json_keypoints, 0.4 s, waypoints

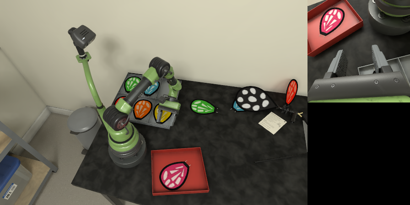R 211 -4 87, -64 -50 -58, -61 79 0, 56. Camera -48 -457 868, 27 58 -77, 87 -50 -7
{"arm": {"points": [288.5, 56.2, 156.0, 234.4, -34.0, 86.9, 188.0, 26.0, 86.5]}}

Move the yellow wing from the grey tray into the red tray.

{"arm": {"points": [271.8, 114.8, 134.8, 228.3, 17.5, 67.8, 174.7, 71.2, 67.5]}}
